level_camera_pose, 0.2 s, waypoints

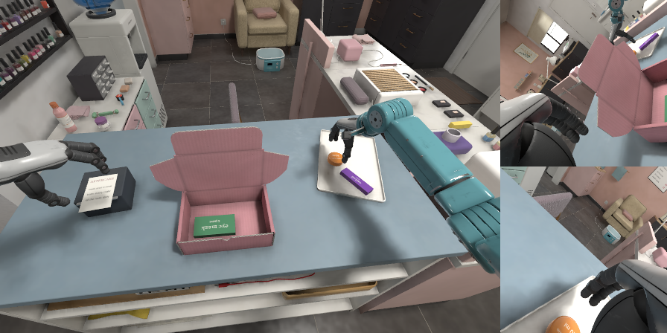R 281 498 527, -2 100 -1, -11 0 99, 83, tips 15 -3 124, 21 95 126, 4 95 126. L -309 331 256, 7 97 25, -62 24 -75, 68, tips 15 -5 124, 21 -88 126, 4 -89 125. Base. Camera 1439, 0 74 67, 100 0 0
R570625382498600499489500599083t500500500i500500500m500500500 L423583314507597525438524425068t500500500i500500500m500500500 B500500500

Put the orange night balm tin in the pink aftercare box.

R573625386500600500489500599083
